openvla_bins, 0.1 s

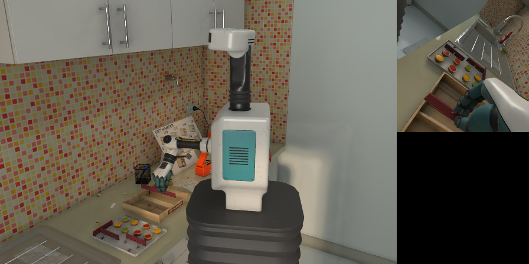R -169 286 1688, -2 97 23, -55 18 -82, 0, tips 15 40 124, 24 54 125, 7 54 125, -10 43 56, -22 42 51. Base. Camera 860, -2 -96 -29

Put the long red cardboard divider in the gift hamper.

134 125 141 129 128 127 1 128 128 128 128 128 128 128 128 128 128 128 128 128 128 128 128 128 128
